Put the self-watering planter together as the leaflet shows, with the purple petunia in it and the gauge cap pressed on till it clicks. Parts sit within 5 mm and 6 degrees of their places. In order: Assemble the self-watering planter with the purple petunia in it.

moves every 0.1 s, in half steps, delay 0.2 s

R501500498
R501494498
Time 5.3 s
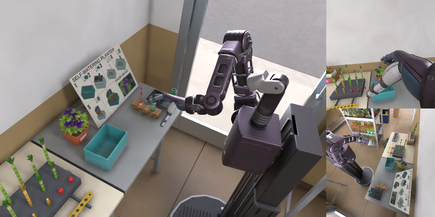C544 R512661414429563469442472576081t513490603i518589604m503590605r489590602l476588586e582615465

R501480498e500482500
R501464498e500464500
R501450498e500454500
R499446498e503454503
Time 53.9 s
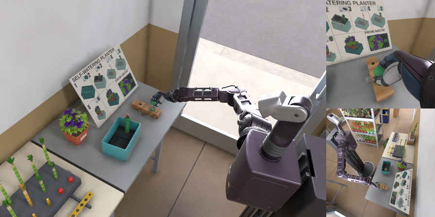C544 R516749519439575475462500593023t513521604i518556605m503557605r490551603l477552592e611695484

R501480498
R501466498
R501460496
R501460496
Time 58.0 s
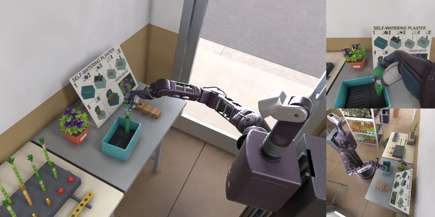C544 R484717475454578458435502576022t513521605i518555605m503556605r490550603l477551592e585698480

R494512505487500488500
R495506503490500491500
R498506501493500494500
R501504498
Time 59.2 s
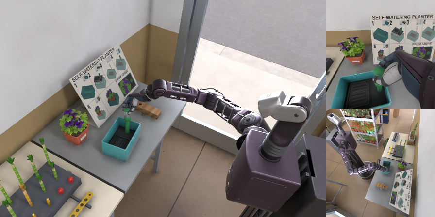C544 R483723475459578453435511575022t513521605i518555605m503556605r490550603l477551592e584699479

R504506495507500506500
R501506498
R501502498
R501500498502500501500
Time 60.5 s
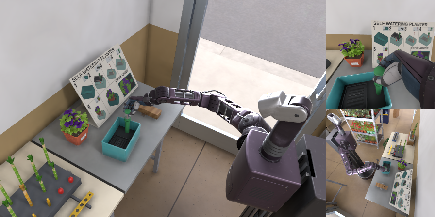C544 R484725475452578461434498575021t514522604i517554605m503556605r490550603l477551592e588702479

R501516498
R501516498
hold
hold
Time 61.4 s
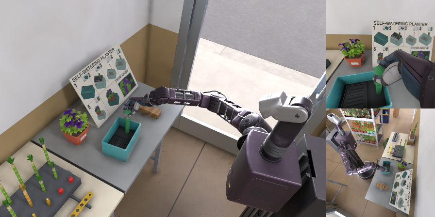C544 R484726474452578461434498575021t515523604i517555605m504556605r490550603l477551592e588702479

R501494498
hold
hold
hold
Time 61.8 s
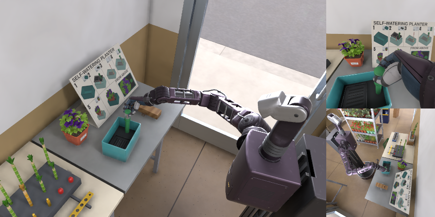C544 R484726475453579461434498576021t513522604i517555605m504556605r490550603l477551592e588701480

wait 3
R501498496
hold
R501500496t499513496i500492498m500495498
Rt500505499i500497499m500498499
Rt500499500i500501500m500501500r500501500l500501500
Rt500497500i500504500m500503500r500504500l500504500
Rt500495500i500505500m500505500r500506500l500506500
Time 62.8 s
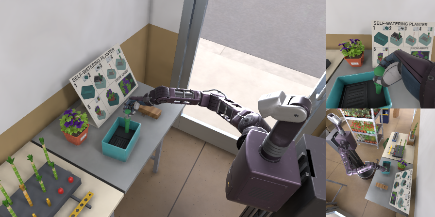C544 R484725474452579461434498575021t513522604i517555605m504556605r490550603l477551592e588701480

Rt500493500i500509500m500508500r500514500l500511500
Rt500495500i500506500m500505500l500510500
Rl500510500
hold
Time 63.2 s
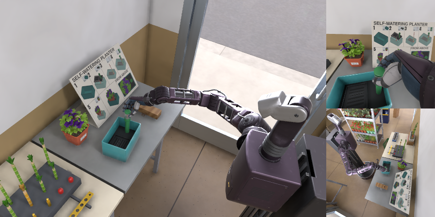C544 R484725474452579461434498575032t513517604i517560605m504562605r490556603l477557592e588701480

hold
R502498499t500495500i501505500m500505500r500505499l500506500
R514490508t500490500i501510500m500510500r500510500l501508500
R527476521t500495500i500505500m500505500r500505500l501505500
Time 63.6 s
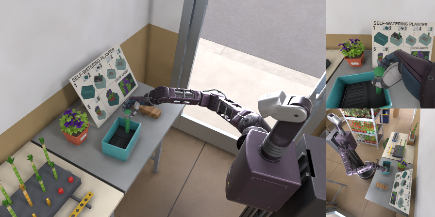C544 R484725474452579461434498575038t513514604i517564605m504564605r490565603l476566592e588701480

R538458528t500492500i500508500m500508500r500508500l501505499
R539446529l500505498
R532448524
R524460518
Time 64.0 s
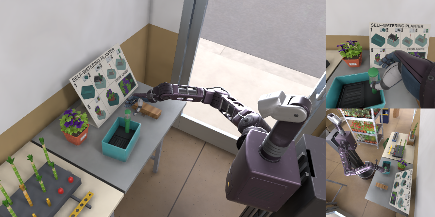C544 R487722478452579461434498576052t513507604i518571605m503571605r489572603l477573592e592697482

R512480508
R504492501
hold
hold
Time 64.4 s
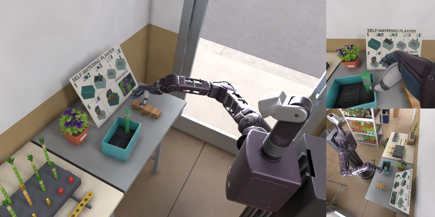C544 R494713482452579461434498576061t513503604i518576605m503576605r489577602l477576591e597692485

hold
R516490490
R530482482
R550472473
R557468469
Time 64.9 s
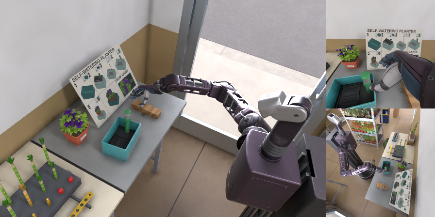C544 R494713482452579461434498575061t513503604i518576605m503576605r489577602l478576591e598691485

R550472471
R535480479
R518490489
hold
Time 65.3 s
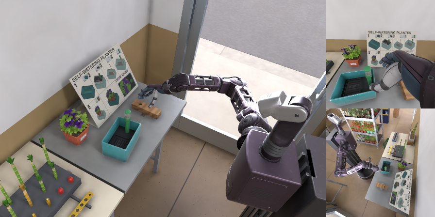C544 R505707477452579461435498576061t513503604i518576605m503576605r489577602l478576591e608683487

hold
R499498498
hold
hold
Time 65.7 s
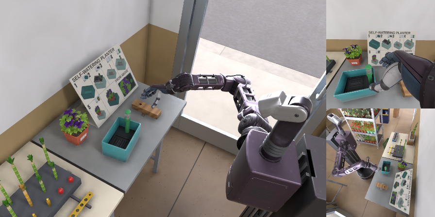C544 R507706476452579461434498576061t513503604i518576605m503576605r489577602l478576591e610680488

B501502501
B506507504
B512515508
B518524512
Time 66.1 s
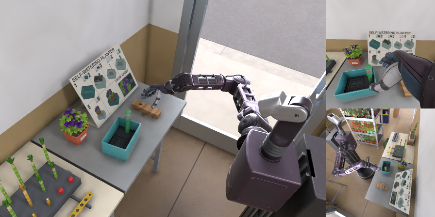C544 R507705475452579460434498575061t513503604i518576605m503576605r489577602l478576591e609681487

B523532515
B528540519
B532546522
B535550525
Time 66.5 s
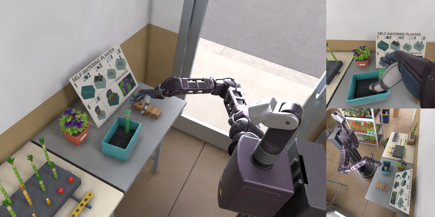C544 R492705463454579459431498573061t513503604i518576605m503576605r489577602l478576591e597681480

B538553526
B541556528
B541557528
B541558528
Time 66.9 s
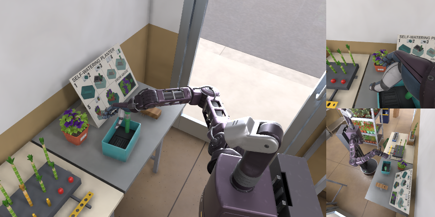C544 R466705436457579455426498568061t513503604i518576605m503576605r489577602l478576591e570681462

B539556527
B537552526
B534548524
B531543521
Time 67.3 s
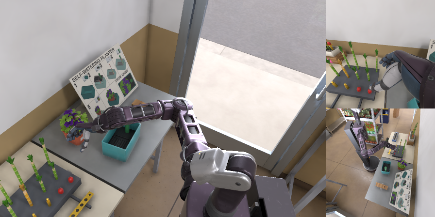C544 R438706404461579452421498561061t513503604i518576605m503576605r489577602l478576591e540681439

B526536518
B521529514
B515521510
B509512506
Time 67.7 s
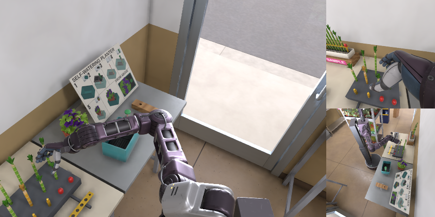C544 R420706380464579450418498557061t513503604i518576605m503576605r489577602l478576591e519681420

B504504503
hold
hold
hold
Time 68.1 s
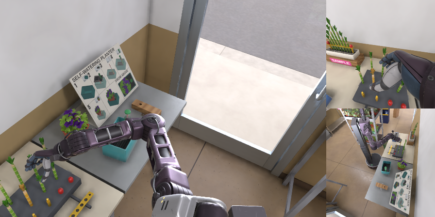C544 R416706374465579449417498555061t513503604i518576605m503576605r489577602l478576591e512680413

hold
hold
hold
hold
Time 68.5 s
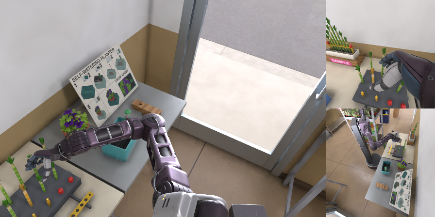C544 R416705374465579449417498555061t513503604i518576605m503576605r489577602l478576591e512681413

Rt500499500i500501500
Rt500494500i500508498m500504499r500501500
Rt500482497i500520494m500514497r500509498l499506498
Rt500473490i500527488m500523492r500520494l499512494
Rt500473485i500526486m500529487r500526491l497523485
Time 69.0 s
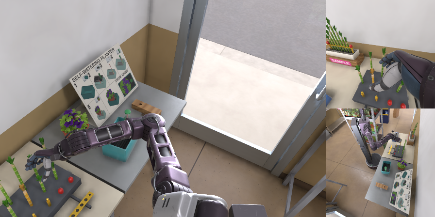C544 R416705374465579449417498555064t513501604i518578605m503577605r489577602l478576591e512681413

Rr500524489l498522483
Rm500513492l497520483
Rt500497497m500505497r500509493
Rl499506493
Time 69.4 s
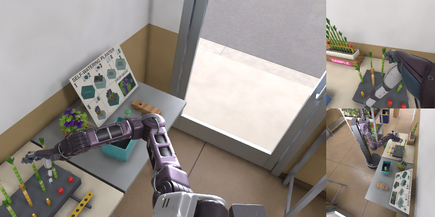C544 R416705374465579449417498555081t513472592i518607592m503606594r489602594l476594582e512681413

Rr500502498
R500498492498498501500
R496496484493492504500
R492494472488486507500
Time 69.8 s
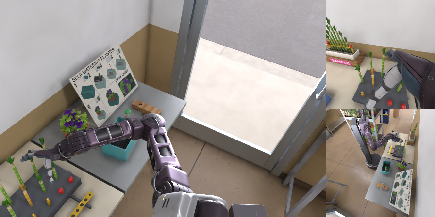C544 R416705374465579449417498555081t513469589i518610590m503611591r489611588l474604571e512681413

R488490463481480513500
R486482458475478520500
R482472457469478526500
R480460463465480533500e499524496
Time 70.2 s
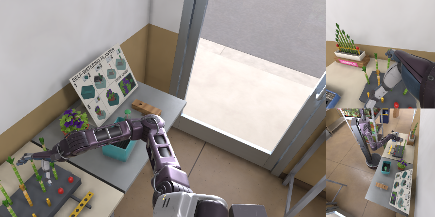C544 R414704370466572440412498548081t513469589i518610590m503611591r489611588l475604571e511682413

R476448476460486542500e500530494
R471438498456496549500e500534492
R469432528454510555500e504532493
R468434564455528558500e505536491
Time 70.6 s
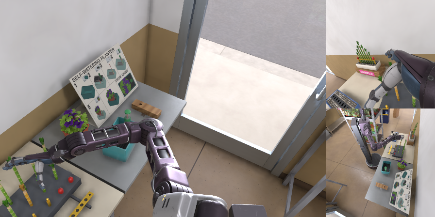C544 R410696362462548421408487537081t513469589i518610590m503611591r489611588l474604571e511686412

R471444598457546554500e505536491
R479462633458562550500e507538490
R491490660463576539500e510538488
R511518679467588528500e512538487
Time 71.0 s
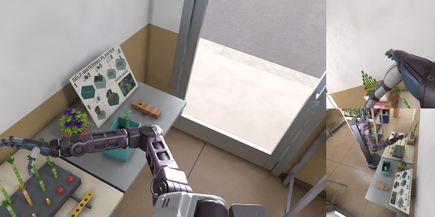C544 R403681374438503421425468558081t513469589i518610590m503611591r489611588l474604571e511693410

R531548687469598514500
R551574683471600500500
R569592665475596486500
R583600642475588478500
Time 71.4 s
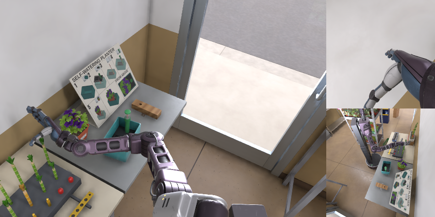C544 R404683411408474471478474594081t513469589i518610590m503611591r489611588l474604571e514700408

R592602618477580472500
R591596592478570470500
R584584567481558471500e508516494
R566564543484544476500e506510495
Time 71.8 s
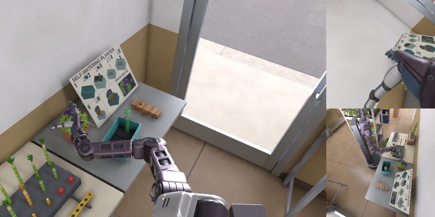C544 R417700440405484527529488595081t513469589i518610590m503611591r489611588l474604571e517706406

R549544525489530482500e503506497
R528524512493518489500
hold
hold
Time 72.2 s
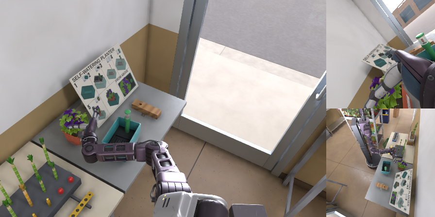C544 R435718455422507562562491578081t513469589i518610590m503611591r489611588l474604571e519708405

hold
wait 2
R499496496
hold
hold
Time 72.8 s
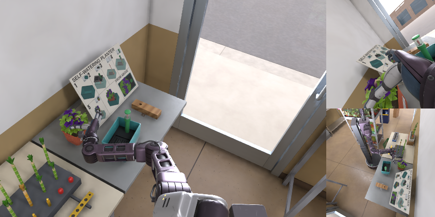C544 R436719456424509565564490576081t513469589i518610590m503611591r489611588l474604571e519709404

hold
R501512498e498516491
R500526500e498532480
R501540498e496542472
R501544498502500501500e495542469
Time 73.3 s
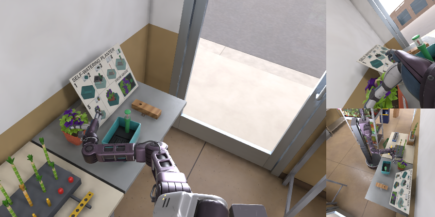C544 R436719456424509565564490576081t513469589i518610590m503611591r489611588l474604571e519710404

R501540498e494536471
R499530498e496526478
R501516496
hold
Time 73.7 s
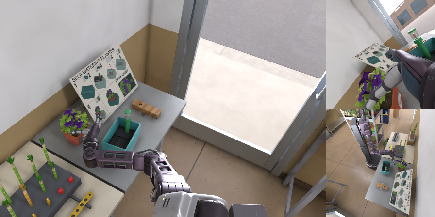C544 R436727456424509565564490576081t513469589i518610590m503611591r489611588l474604571e518718398

hold
R501498498
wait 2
R494514505e489512486
R488532511e478522475
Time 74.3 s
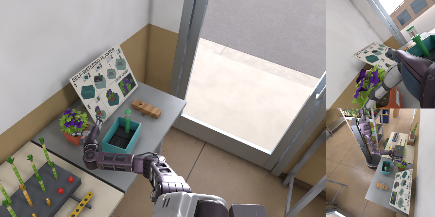C544 R436730456424509565564490576081t513469589i518610590m503611591r489611588l474604571e517720397

R483548514e467522471
R483554516
R480550519
R479544521t500501500r500500501
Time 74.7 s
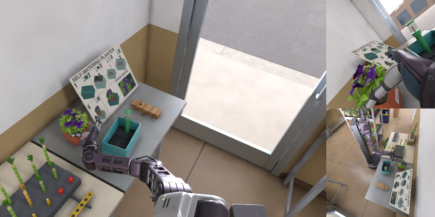C544 R434736458424508565564490576081t513469589i518610590m503611591r489611588l474604571e513723393

R478524518500498500500m500499501
R478512516m500499500r500499501
R478502516t500503503i500498502m500498501
R481500513t500507505i500496503m500498501
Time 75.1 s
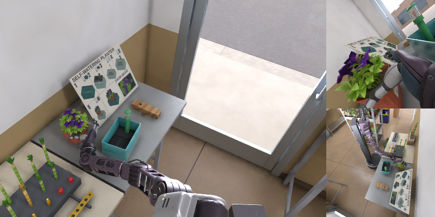C544 R429745462424508564563490577081t513469589i518610590m503611591r489611588l474604571e503723389

R489500507t499510507i500494504m500497502
Rt499498499i500501499m500501500
hold
Rt499497499i500496504m500495505r500494505l502495506
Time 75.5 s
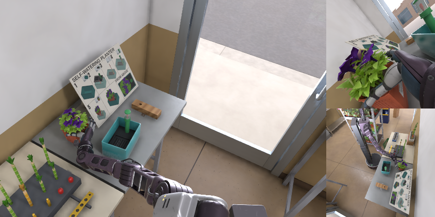C544 R425745465423508564563490577081t514475593i518606593m503608592r489610589l474604571e496720388

Rt499507506i500489508m500488509r500488509l502489511
Rt499510507i500488509m500487509r500488509l502489510
Rt498509506i500487508m500487508r500487508l501489509
R501498498t499499499i500488506m500487505r500487506l500490507
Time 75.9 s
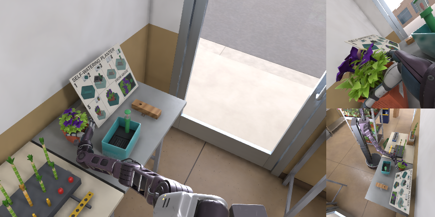C544 R426745466424509564563490577081t514473594i518603595m503604597r489605593l476600576e496720388

Rt499493494i500487505m500488503r500487504l500491506
Rt499494495i500499500m500497500r500494502l500496502
Rt499504502i500501500m500503500r500499500
Rt498510506i500499501m500503500r500499500
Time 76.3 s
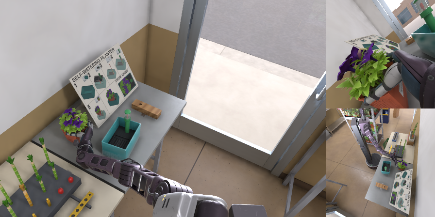C544 R425745465424509564563490577081t514478597i517591603m503590604r489591601l476588585e496720388

Rt499513507i500494502m500499500r500497501
Rt499511505
hold
Rt499511505i500494502m500497502l500499500
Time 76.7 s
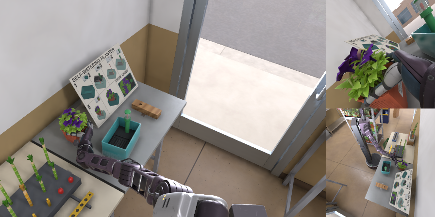C544 R425745465424509564563490577081t514478597i517589604m503589604r489587602l477584588e496720388

Rt499511505r500498500
Ri501494502m500497501l500499501
Rt500511504
Rr500498500
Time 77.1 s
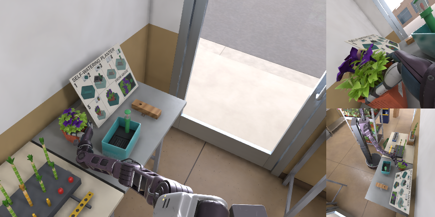C544 R425745465424509564563490577081t513481598i516585605m503586606r489587602l477583588e496720388

hold
R501500498r500497501
Rt500510503l500501500
hold
Rt500508503i501498501m500501500r500499500l500502499
Rt500501500i501508497m500508497r500507497l500505497
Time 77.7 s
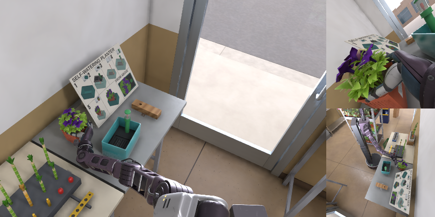C544 R426745465423509564563491577081t513483599i516584606m504585606r489586602l477584588e496720388

Rt500494497i502516492m500516493r501514493l499513491
Rt500493495i502517490m500515492l499515488
Rt500492495i502517489m500512493r500512494
Rt500493495r500507496
Rt500494496i500503497
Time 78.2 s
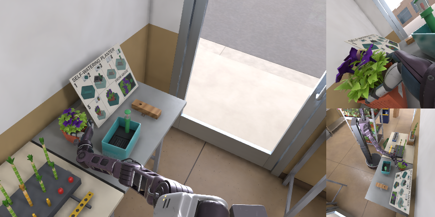C544 R426745466423509564563491577081t513481598i516592603m504596601r489595598l477591583e496720388

Rl499503497
Rt499497497
R501498496
hold
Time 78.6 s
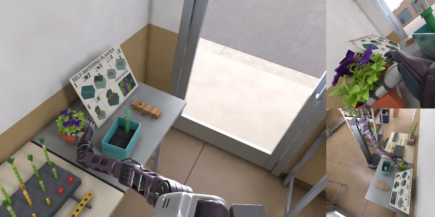C544 R426745466424509564563490577081t513474594i518604594m504604596r490604593l476598577e496720388

R501498496t499497497
R501496496
Rt500497497
hold
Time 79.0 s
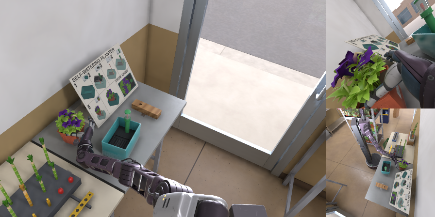C544 R425745466424509564563490577081t512473593i518604595m504604596r490605593l476600576e496720388

Rt500497497
Rt501504505i500489508m500488508r500488508l501489509
Rt501509508
Ri500487508m500488507r500488508l500489508
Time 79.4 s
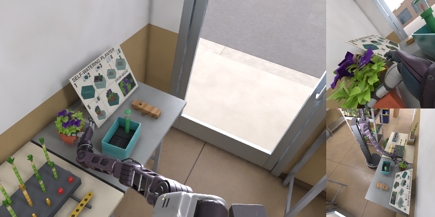C544 R425745466424509564563490577081t512472591i518604595m504604596r490605593l476600576e496720388

Rt501509505i500484505m500487503r500487503l500493505
Rt501509504m500488501r500488502
Rt501509505i500496502m500491501r500496500l500496502
Rt501510505i500498500r500496500
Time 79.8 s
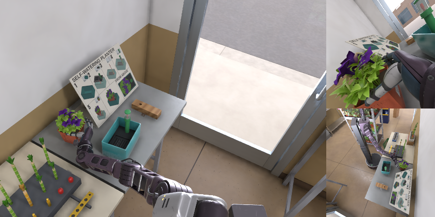C544 R425745465423508564563490577081t512479598i518590604m504590604r490591602l477586587e496720388

Rt501511505r500499500l500501500
Rt501507502i500498500l500499501
Rt500513504i500496501m500498500r500497501
Rt501518505i500493502m500496500
